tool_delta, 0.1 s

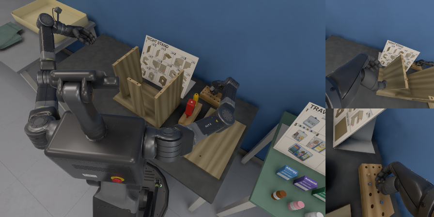R 348 987 804, 0 100 0, -24 0 97, 0, tips 15 40 123, 23 55 125, 6 55 124, -10 41 58, -21 41 53. L -408 654 905, 72 58 -37, -27 -25 -93, 44, tips 15 -17 124, 21 -77 126, 4 -76 125, -13 -77 122, -28 -79 109. Base. Camera 1050, 0 83 56, 100 0 0

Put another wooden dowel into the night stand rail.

R499500480500500500499t500502499i500498500m500499500r499500499l500500500 L500500500t500500500i501500500m500500500r500499500l500500500 B500500500
